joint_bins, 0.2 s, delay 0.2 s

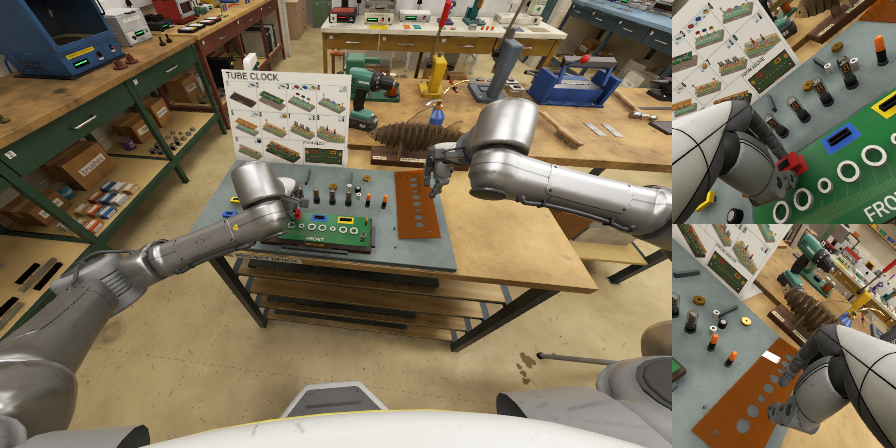R joints 44 71 -42 137 49 -86 71, 565 -271 160, 0 1 -100, 100 -1 0, 13, tips 15 30 135, 16 71 135, 7 47 81, -11 43 72. L joints 44 37 -54 124 24 -92 64, 595 83 61, 4 1 -100, -98 18 -4, 3, tips 17 -39 133, 16 -69 135, 7 -49 68, -11 -47 60. Torso joints 719. Base. Head -4 50. Camera 132 -7 554, 64 -4 -77, -7 -100 0

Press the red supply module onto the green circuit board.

128 128 128 128 128 128 128 32 128 128 128 128 128 128 128 128 128 128 128 128 128 128 128 128 128 128 128 12 128 129 128 128 128 128 128 128 128 128 128 128 128 128 128 128 128 128
